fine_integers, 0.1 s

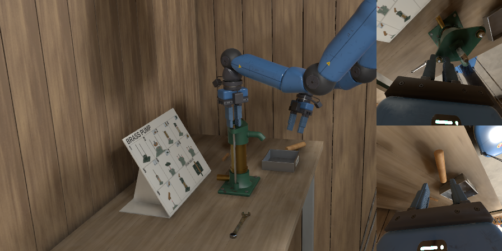R 459 -438 883, 21 31 -92, -82 57 0, 51. L 592 47 1042, 0 0 -100, -71 -70 0, 21. Base. Camera 126 1576 1497, 37 -89 -27, -93 -37 -6
45917,-43757,88329,-12960,24663,2590,5149,59224,4679,104206,-28981,12107,2,2130,0,0,0

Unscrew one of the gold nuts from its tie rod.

45911,-43759,88338,-12960,24662,2588,5149,59252,4729,104267,-25122,18850,3,2130,5,2,0
